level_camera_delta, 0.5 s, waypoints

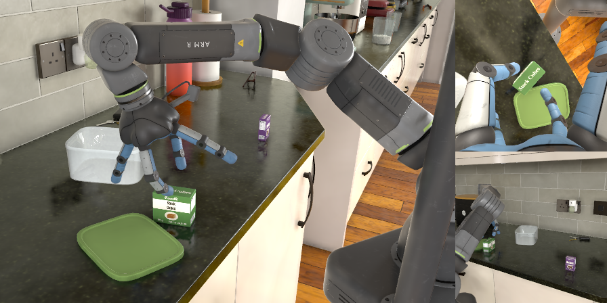R -78 385 789, 38 92 11, -21 21 -95, 57, tips 0 -37 146, 115 0 129, 0 37 146, -115 0 129. Camera 477, 2 39 92, 100 -4 0

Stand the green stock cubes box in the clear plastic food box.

R500525501500500500490t500505500i501500499m500494500r499500499
